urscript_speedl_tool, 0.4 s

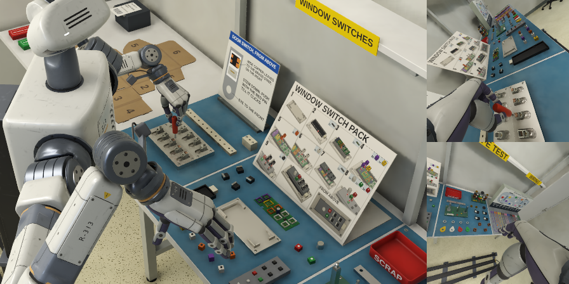R -36 847 782, 0 100 0, 100 0 -5, 96, tips 15 -12 123, 21 106 124, 4 106 125, -13 107 122, -28 104 102. L -121 1288 1704, 4 100 -3, -78 5 62, 5, tips 16 -32 124, 16 -59 125, 7 -45 63, -11 -43 56, -22 -42 51. Base. Camera 1392, 0 63 78, 100 0 0

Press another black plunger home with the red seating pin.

speedl(in_tool([0.000, 0.000, 0.000, 0.00, 0.00, 0.00]), a=5) # right
rq_move(0) # right
set_thumb([0.000, 0.000, 0.000]) # right
set_index([0.000, 0.000, 0.000]) # right
set_middle([0.000, 0.000, 0.000]) # right
set_ring([0.000, 0.000, 0.000]) # right
set_little([0.000, 0.000, 0.000]) # right
speedl(in_tool([0.003, 0.002, 0.005, 0.00, 0.00, 0.00]), a=5) # left
rq_move(255) # left
set_thumb([0.000, 0.000, 0.000]) # left
set_index([0.000, 0.000, 0.000]) # left
set_middle([0.000, 0.000, 0.000]) # left
set_ring([0.000, 0.000, 0.000]) # left
set_little([0.000, 0.000, 0.000]) # left
set_base([0.000, 0.000, 0.000])
